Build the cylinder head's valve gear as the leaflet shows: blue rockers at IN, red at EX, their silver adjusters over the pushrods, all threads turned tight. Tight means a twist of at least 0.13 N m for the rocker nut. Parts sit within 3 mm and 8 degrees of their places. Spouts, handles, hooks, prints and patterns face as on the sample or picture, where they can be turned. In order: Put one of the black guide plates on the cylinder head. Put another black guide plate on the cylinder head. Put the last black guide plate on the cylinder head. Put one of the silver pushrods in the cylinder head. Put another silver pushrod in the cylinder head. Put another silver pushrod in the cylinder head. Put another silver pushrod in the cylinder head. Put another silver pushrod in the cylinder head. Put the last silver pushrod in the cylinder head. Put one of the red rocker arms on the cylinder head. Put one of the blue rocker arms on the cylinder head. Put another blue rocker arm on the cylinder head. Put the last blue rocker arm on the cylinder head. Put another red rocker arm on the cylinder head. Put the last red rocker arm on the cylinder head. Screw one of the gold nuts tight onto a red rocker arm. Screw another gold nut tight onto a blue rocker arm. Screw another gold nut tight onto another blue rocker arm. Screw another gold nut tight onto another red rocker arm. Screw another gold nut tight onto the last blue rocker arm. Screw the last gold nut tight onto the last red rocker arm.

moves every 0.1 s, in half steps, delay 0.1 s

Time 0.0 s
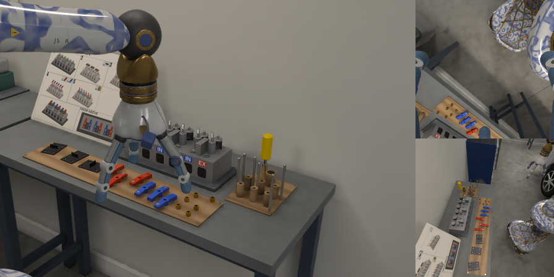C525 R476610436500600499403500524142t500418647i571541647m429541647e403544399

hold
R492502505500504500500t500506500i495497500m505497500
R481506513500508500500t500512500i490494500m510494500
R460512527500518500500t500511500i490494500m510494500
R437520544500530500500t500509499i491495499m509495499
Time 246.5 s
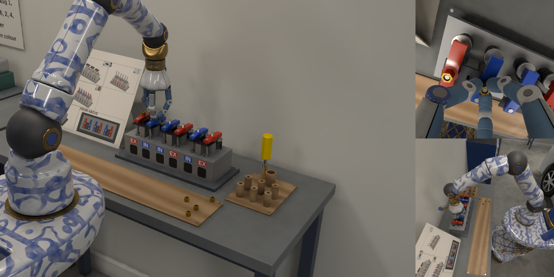C525 R466649603500600499576499435007t500489647i510505647m490507647e440549536

hold
R500498498500506500500t500521487i473488480m523483481
R500498498500514500500t500530478i463482466m533478467
R500498500500516500500t500531478i463482465m534477467
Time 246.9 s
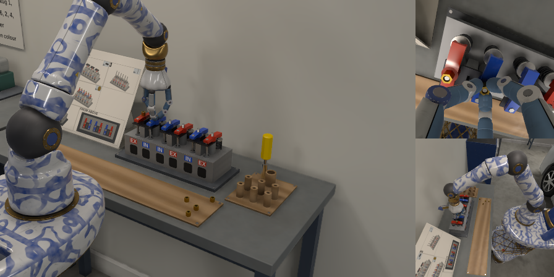C525 R466650603500600500574500433006t500489647i510505646m491506646e440549536

R500498498500516500500i463482465m533477467
R502498498500514500500
R500498498500514500500
R500498500500514500500
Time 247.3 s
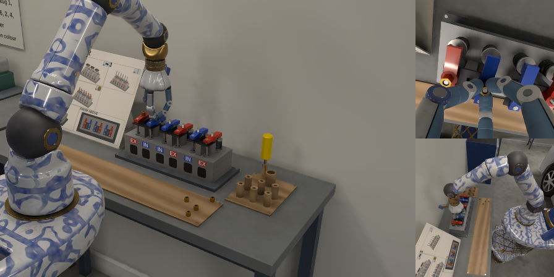C525 R466650603500600499566500425005t500490646i510504646m492507646e439549536

R500498500500514500500
R500498498500514500500
R502498498500512500500
R502498498500512500500
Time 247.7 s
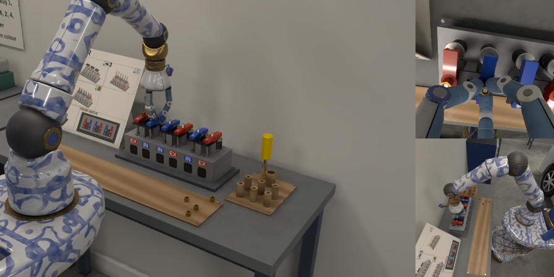C525 R466650603500600500558500419005t500490646i510504646m492507646e439549537

R500498498500512500500t501530478i462484465m531475467
R500498500500512500500
R500498500500512500500
R500498498500512500500
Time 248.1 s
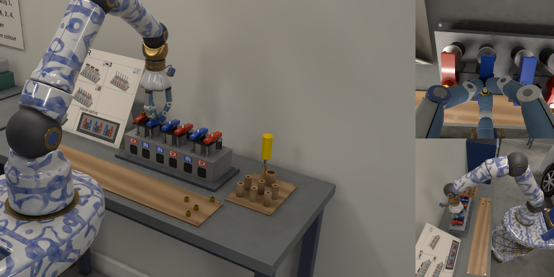C525 R466650603500600500551500414005t500490646i510504646m492507646e438549537

R500498498500510500500
R502498498500510500500
R502498498500510500500
R500498498500510500500
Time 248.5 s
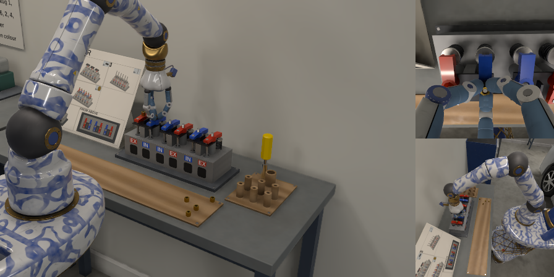C525 R466650603500600500544500410005t500490646i510504646m492507646e438549537

R500498498500510500500
R500498498500510500500t501530478i461485465m531474467e504502498
R500498498500510500500e504502498
Rt501530478e502500500
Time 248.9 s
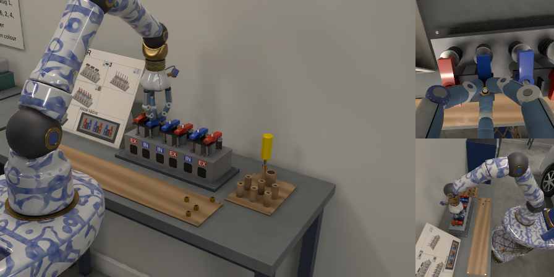C525 R466650603500600500538500407005t500490646i510504646m492507646e438549537

Rt501530478
Rt501530478
Rt501530478
Rt501530478m530473467
R500498498500508500500t501530478i461486465
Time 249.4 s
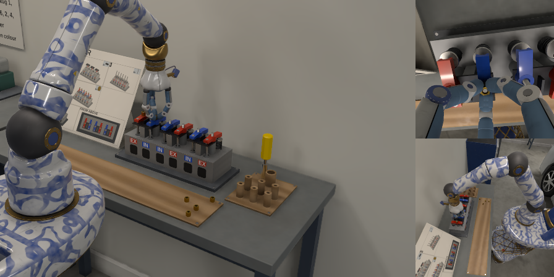C525 R466650603500600500537500407005t500490646i510504646m492507646e438549537

R500498498500514500500t502530478
R500498498500514500500t502530478
R500498498500514500500t502530478
R500498498498512500500t502530478
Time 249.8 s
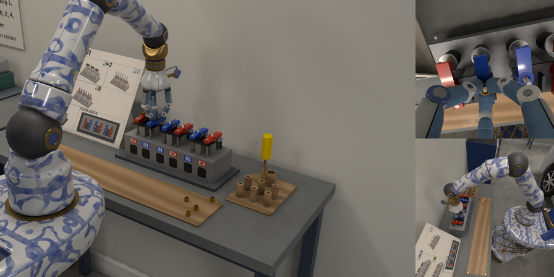C525 R466650603500600500527500404005t500490646i510504646m491506646e437549537

R500498498498510500500t502530478i460486465
Rt502530478
Rt502530478
Rt502530478
Rt502530478m530472467
Rt502530478
Rt502530478
Rt502530478i460487465
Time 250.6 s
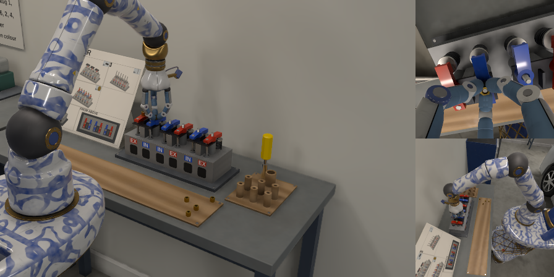C525 R466650603500600499524499403005t500490646i510504646m491506646e437549537

Rt502530478
Rt502530478
R500498498t502530478
Rt502524485i468486475m527480476
